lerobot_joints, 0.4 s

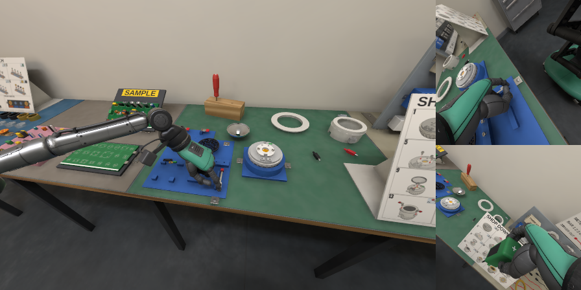R joints 146 82 -74 86 97 -110 -1, 405 -477 1195, 0 2 -100, 98 18 0, 37, tips 15 18 125, 24 70 125, 6 70 126, -10 43 56, -22 42 51. L joints 92 58 -83 109 102 -66 -44, 470 140 802, 0 13 -99, 0 99 13, 0, tips 33 -78 95, 29 -110 122, 5 -40 64, -10 -37 59, -22 -38 55. Torso joints 152. Base. Head 11 27. Camera 199 16 1198, 74 16 -66, 18 -98 -5
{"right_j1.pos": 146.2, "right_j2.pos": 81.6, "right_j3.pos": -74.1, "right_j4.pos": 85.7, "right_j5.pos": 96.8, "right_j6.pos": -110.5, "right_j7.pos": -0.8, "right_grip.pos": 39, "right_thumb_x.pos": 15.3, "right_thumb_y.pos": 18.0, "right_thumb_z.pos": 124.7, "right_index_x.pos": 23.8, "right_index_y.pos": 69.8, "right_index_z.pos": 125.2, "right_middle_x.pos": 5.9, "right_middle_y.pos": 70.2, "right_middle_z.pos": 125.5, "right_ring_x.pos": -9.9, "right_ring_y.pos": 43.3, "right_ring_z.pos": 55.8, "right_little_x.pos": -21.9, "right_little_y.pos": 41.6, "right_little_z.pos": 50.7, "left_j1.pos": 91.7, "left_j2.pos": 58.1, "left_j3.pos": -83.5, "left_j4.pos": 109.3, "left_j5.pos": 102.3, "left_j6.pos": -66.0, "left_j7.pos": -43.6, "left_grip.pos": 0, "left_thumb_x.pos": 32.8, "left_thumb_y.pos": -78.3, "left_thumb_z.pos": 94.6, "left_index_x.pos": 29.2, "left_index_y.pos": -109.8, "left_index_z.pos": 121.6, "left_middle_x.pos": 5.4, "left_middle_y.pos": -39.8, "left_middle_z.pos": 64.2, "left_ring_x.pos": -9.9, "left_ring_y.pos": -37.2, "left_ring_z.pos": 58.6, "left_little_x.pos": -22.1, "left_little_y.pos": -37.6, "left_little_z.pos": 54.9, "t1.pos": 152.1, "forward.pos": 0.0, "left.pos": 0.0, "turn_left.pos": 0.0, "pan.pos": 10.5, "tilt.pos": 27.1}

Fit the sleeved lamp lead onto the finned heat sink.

{"right_j1.pos": 146.2, "right_j2.pos": 81.5, "right_j3.pos": -74.0, "right_j4.pos": 85.5, "right_j5.pos": 96.8, "right_j6.pos": -110.6, "right_j7.pos": -0.8, "right_grip.pos": 23, "right_thumb_x.pos": 16.5, "right_thumb_y.pos": 35.9, "right_thumb_z.pos": 121.6, "right_index_x.pos": 22.4, "right_index_y.pos": 61.8, "right_index_z.pos": 123.6, "right_middle_x.pos": 5.3, "right_middle_y.pos": 61.8, "right_middle_z.pos": 122.7, "right_ring_x.pos": -10.0, "right_ring_y.pos": 43.5, "right_ring_z.pos": 55.6, "right_little_x.pos": -21.5, "right_little_y.pos": 41.2, "right_little_z.pos": 51.3, "left_j1.pos": 93.2, "left_j2.pos": 58.1, "left_j3.pos": -82.0, "left_j4.pos": 109.3, "left_j5.pos": 103.6, "left_j6.pos": -68.2, "left_j7.pos": -42.9, "left_grip.pos": 0, "left_thumb_x.pos": 32.2, "left_thumb_y.pos": -79.1, "left_thumb_z.pos": 95.0, "left_index_x.pos": 29.1, "left_index_y.pos": -109.1, "left_index_z.pos": 121.7, "left_middle_x.pos": 5.3, "left_middle_y.pos": -39.9, "left_middle_z.pos": 64.4, "left_ring_x.pos": -10.0, "left_ring_y.pos": -37.3, "left_ring_z.pos": 58.5, "left_little_x.pos": -21.5, "left_little_y.pos": -37.7, "left_little_z.pos": 55.4, "t1.pos": 152.2, "forward.pos": 0.0, "left.pos": 0.0, "turn_left.pos": 0.0, "pan.pos": 10.4, "tilt.pos": 27.1}
